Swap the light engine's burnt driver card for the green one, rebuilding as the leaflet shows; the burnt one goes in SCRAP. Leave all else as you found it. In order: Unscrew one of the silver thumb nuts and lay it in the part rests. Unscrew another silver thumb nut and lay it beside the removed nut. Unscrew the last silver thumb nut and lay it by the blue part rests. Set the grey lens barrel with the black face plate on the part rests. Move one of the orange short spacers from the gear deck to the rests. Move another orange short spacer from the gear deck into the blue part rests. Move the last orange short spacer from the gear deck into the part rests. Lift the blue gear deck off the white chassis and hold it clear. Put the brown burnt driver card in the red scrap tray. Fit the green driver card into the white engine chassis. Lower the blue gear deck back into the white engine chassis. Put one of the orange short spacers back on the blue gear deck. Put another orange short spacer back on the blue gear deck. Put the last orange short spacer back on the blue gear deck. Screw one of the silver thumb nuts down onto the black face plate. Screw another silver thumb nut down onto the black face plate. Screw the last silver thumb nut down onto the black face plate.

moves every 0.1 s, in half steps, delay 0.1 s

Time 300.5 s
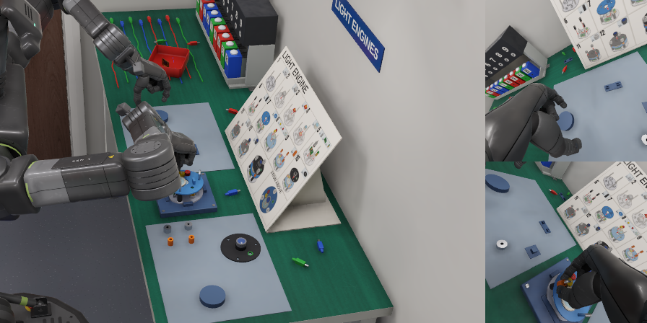C537 R481798626502600499572499569002t515534624i516557625m507545563r490543556l478541551e475726534 L462785683500600500418500443040t515491624i515416625m507456575r491460566l479461559e390730730

Rt500499500i500501500
hold
Rt500498500i500502500
Rt500498500i500502500
Rt500496500i499504500
Ri499506500m500498503r500498504l500500503
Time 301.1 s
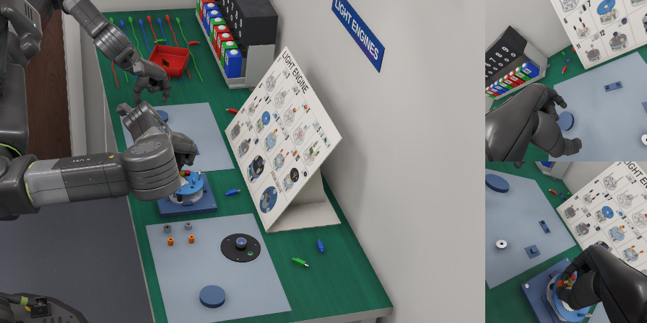C537 R481798626502600499572499569006t515531624i516559626m507545563r490543556l478541551e475726534 L462785683500600500418500443040t515491624i515416625m507456575r491460566l479461559e390730730

Rt500499500m500499503r500499504l500499503
Rm499499507r500498507l501498506
Rm499500505
R498490499r500500504l500500503
R498478499m500500502r500500502l500500502
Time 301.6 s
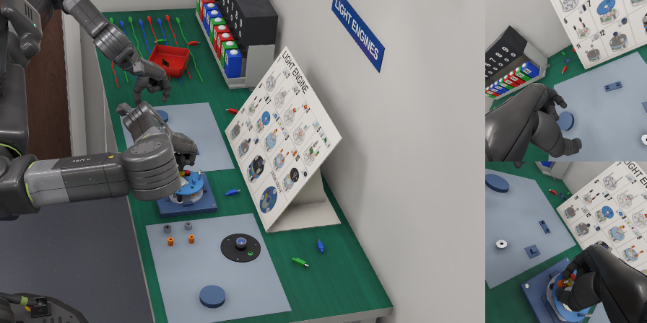C537 R481798626502600499572499569010t515529624i515565626m506543569r490540563l479539557e475726534 L462785683500600500418500443040t515491624i515416625m507456575r491460566l479461559e390730730

R499464498m500500502r500500502
R499454498t500499500m500500502
R501450487502510499500m500500502r500500501l500500501e486468487
R500452471500522500500m500500502r500500501
R502464446501532502500m500500502
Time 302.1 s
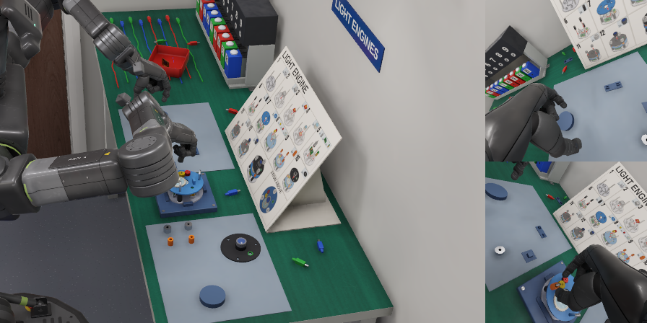C537 R481790626502600499573499568011t515529624i515565626m506543572r490540565l478539559e473722533 L462785683500600500418500443040t515491624i515416625m507456575r491460566l479461559e390730730

R501484421501538502500
R502496404501540502500
R503500399500540500500e476494436
R502508404500540500500
R502522408500540500500
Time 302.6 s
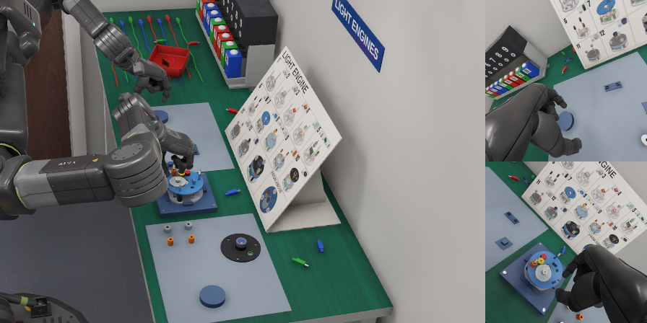C537 R482785607501600500591499542011t515528624i515565626m506543574r490540566l478539559e468718520 L462785683500600500418500443040t515491624i515416625m507456575r491460566l479461559e390730730

R503536414500540500500
R502548416498538501500
R502554418499538502500e492528465 L499498498
R502554425501538502500e493530469
R501546435500532500500e494528472
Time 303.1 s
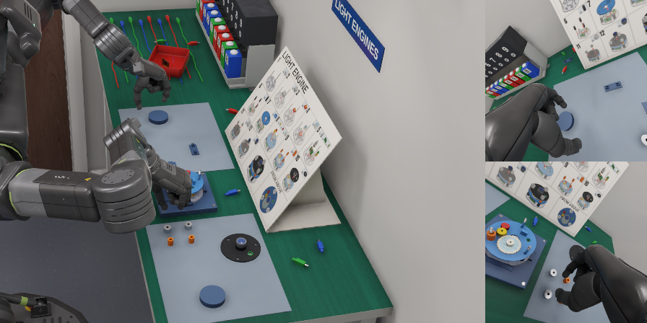C537 R483795586500600500600500510011t515528624i515565626m506543574r490540566l478539559e465724508 L462785683500600500418500443040t515491624i515416625m507456575r491460566l479461559e390730730

R499534451500524500500e495522481
R499518473500514500500
R499506490
R499498498
hold
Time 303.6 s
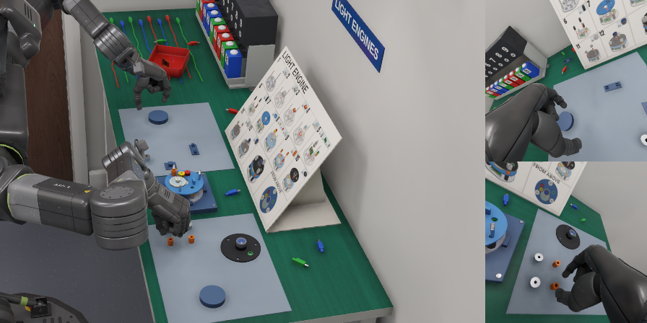C537 R483803576500600501600500491011t515528624i515565626m506543574r490540566l478539559e464728503 L462785683500600500418500443040t515491624i515416625m507456575r491460566l479461559e391730730

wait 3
R498498501
hold
R498498501
hold
hold
R496508501
R496516501
R496524501
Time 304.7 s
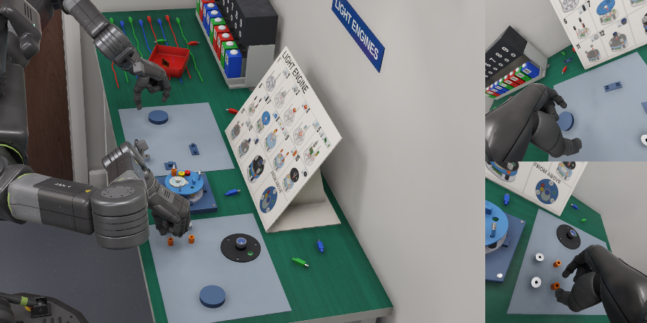C537 R483804576500600500600500491011t515528624i515565626m506543574r490540566l478539559e464729503 L462785683500600500418500443040t515491624i515416625m507456575r491460566l479461559e390730730

R498524501499500498500
R498522499
R498516499
R498508499
R498502501500500500500
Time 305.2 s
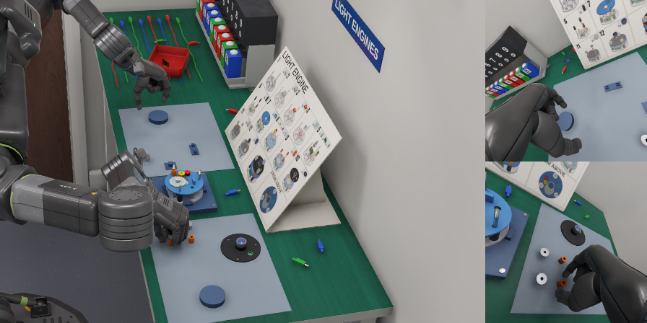C537 R483809576500600500600500491011t515528624i515565626m506543574r490540566l478539559e466732505 L462785683500600500418500443040t515491624i515416625m507456575r491460566l479461559e391730730

hold
hold
R499498498
Rt500504500i500494500
hold
Rt500504500i501494500
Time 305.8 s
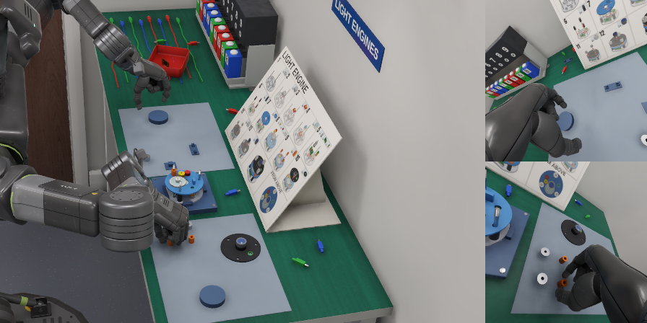C537 R483809576500600500600500491008t515530624i515562626m506543574r490540566l478539559e467732505 L462785683500600500418500443040t515491624i515416625m507456575r491460566l479461559e390730730

Rt500504500i501494500
Rt500504500i501494500
Rt500501500i500497499
Rt500504498i501494497m500500499r500500499l501500499
Rt500508497i501491496m500500497r500500497l501500497
